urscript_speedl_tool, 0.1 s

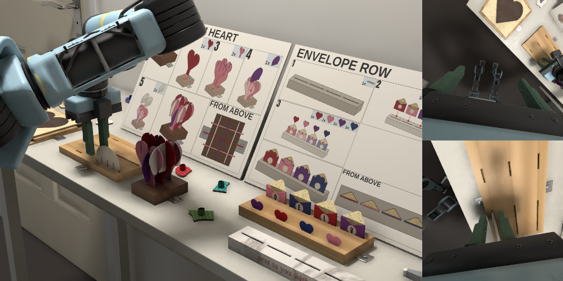R -250 550 1321, 1 100 -1, 73 0 68, 24. L -518 271 1397, 0 100 0, 95 0 -30, 110. Base. Camera 1400, 0 38 93, 100 1 0

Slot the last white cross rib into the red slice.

speedl(in_tool([0.002, -0.005, 0.019, 0.00, 0.00, 0.00]), a=5) # right
rq_move(199) # right
speedl(in_tool([0.000, 0.000, 0.000, 0.00, 0.00, 0.00]), a=5) # left
rq_move(0) # left
set_base([0.000, 0.000, 0.00])
